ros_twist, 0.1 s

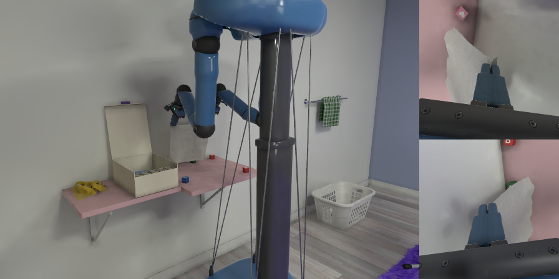R 530 -110 295, 56 0 -83, -83 0 -56, 2. L 531 133 294, 55 0 -83, 83 0 55, 2. Base. Camera -946 1002 556, 78 -59 -21, -61 -79 -1

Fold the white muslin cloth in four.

right_twist: {linear: {x: -0.026, y: -0.001, z: -0.064}, angular: {x: 0.00, y: 0.12, z: 0.00}}
right_gripper: {position: 0.003}
left_twist: {linear: {x: -0.027, y: 0.000, z: -0.061}, angular: {x: 0.00, y: 0.09, z: 0.00}}
left_gripper: {position: 0.003}
cmd_vel: {linear: {x: 0.000, y: 0.000}, angular: {z: 0.00}}
